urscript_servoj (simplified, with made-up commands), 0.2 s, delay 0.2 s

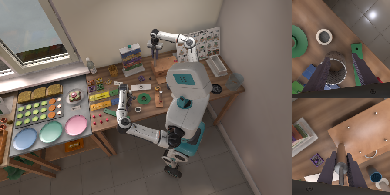R joints -41 133 30 66 -54 87 84, 509 -468 226, 0 0 -100, -99 -13 0, 26. L joints 106 16 -104 80 107 -84 66, 504 58 128, 0 0 -100, -10 100 0, 57. Torso joints 388. Base. Camera -25 606 1391, 29 -46 -84, -89 -46 -5
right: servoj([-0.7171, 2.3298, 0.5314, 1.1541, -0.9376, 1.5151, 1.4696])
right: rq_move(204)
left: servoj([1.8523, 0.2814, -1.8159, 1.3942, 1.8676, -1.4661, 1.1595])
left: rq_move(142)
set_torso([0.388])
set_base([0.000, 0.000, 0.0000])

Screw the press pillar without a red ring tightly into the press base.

right: servoj([-0.7163, 2.3298, 0.5277, 1.1520, -0.9359, 1.5146, 1.4900])
right: rq_move(174)
left: servoj([1.8525, 0.2810, -1.8159, 1.3947, 1.8676, -1.4662, 1.1603])
set_base([0.000, 0.000, -0.0003])
